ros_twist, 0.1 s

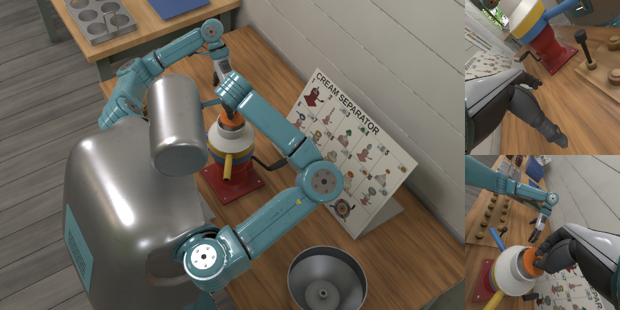R 391 115 298, 2 1 -100, 52 85 2, 5, tips 15 35 124, 21 55 125, 4 56 126. L 500 339 94, 0 0 -100, 2 100 0, 96, tips 17 23 119, 22 -107 124, 4 -110 125. Base. Camera -66 -697 1333, 30 53 -80, 86 -50 -1

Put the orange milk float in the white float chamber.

right_twist: {linear: {x: -0.002, y: 0.002, z: -0.069}, angular: {x: 0.00, y: 0.00, z: 0.00}}
right_gripper: {position: 0.000}
right_thumb: {thumb_x: 0.000, thumb_y: 0.000, thumb_z: 0.000}
right_index: {index_x: 0.000, index_y: 0.000, index_z: 0.000}
right_middle: {middle_x: 0.000, middle_y: 0.000, middle_z: 0.000}
left_twist: {linear: {x: 0.000, y: 0.000, z: 0.000}, angular: {x: 0.00, y: 0.00, z: 0.00}}
left_gripper: {position: 0.096}
left_thumb: {thumb_x: 0.000, thumb_y: 0.000, thumb_z: 0.000}
left_index: {index_x: 0.000, index_y: 0.000, index_z: 0.000}
left_middle: {middle_x: 0.000, middle_y: 0.000, middle_z: 0.000}
cmd_vel: {linear: {x: 0.000, y: 0.000}, angular: {z: 0.00}}
